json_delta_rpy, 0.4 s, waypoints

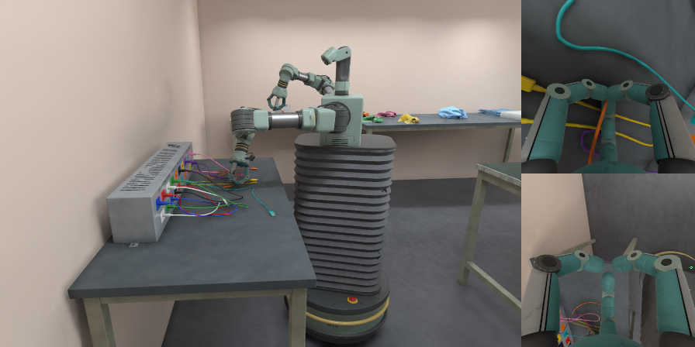R 423 -413 267, 35 -13 -93, -87 31 -38, 13, tips 0 -14 132, 12 7 132, -13 8 133. L 463 247 12, 6 51 -86, 10 85 51, 0, tips 0 6 133, 6 -3 133, -6 -3 133. Base. Camera 11 1543 487, 24 -92 -30, -97 -24 -2

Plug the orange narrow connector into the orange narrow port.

{"right": {"position": {"x": 0.5, "y": 0.5, "z": 0.2}, "rotation": {"roll": -0.1, "pitch": -0.3, "yaw": 0.3}, "thumb": {"thumb_x": 0.0, "thumb_y": 0.4, "thumb_z": -0.8}, "index": {"index_x": -0.2, "index_y": -0.2, "index_z": 0.1}, "middle": {"middle_x": 0.3, "middle_y": 0.1, "middle_z": 0.1}}, "left": {"position": {"x": -0.2, "y": -0.1, "z": -2.7}, "rotation": {"roll": -0.1, "pitch": 0.0, "yaw": 0.0}, "grip": 0.13, "thumb": {"thumb_x": 0.0, "thumb_y": 14.1, "thumb_z": 0.5}, "index": {"index_x": 10.2, "index_y": -6.5, "index_z": -0.5}, "middle": {"middle_x": -10.1, "middle_y": -6.5, "middle_z": -0.5}}, "base": {"forward": 0.0, "left": 0.2, "turn_left": 0.0}}
